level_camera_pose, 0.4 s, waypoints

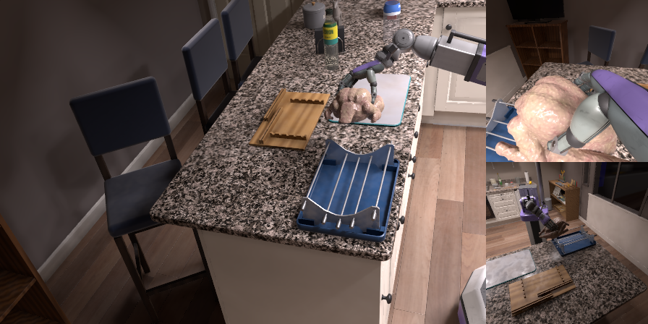R 247 803 1352, -30 75 -59, -91 -4 41, 93, tips 12 -2 123, 20 110 114, 2 106 123, -13 104 120, -28 101 98. Base. Camera 1072, -9 59 80, 99 16 0
R562701588470575441409496541093t500500500i500500500m500500500r500500500l500500500 B500500500

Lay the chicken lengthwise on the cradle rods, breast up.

R550705549468572438409494540080t505540496i500483504m502483501r501494502
